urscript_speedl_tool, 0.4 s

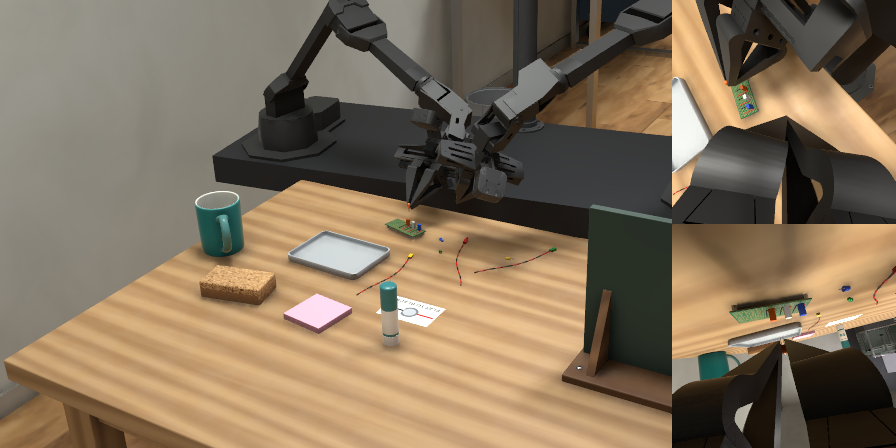R 84 739 1622, -52 49 -70, 80 -1 -60, 4. L 165 725 1588, -37 87 32, 93 37 5, 0. Camera 791, -3 43 90, 100 7 0

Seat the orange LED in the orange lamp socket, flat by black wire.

speedl(in_tool([0.004, 0.000, 0.001, 0.00, 0.00, -0.01]), a=5) # right
rq_move(255) # right
speedl(in_tool([-0.033, -0.090, 0.053, -0.05, 0.31, -1.48]), a=5) # left
rq_move(255) # left
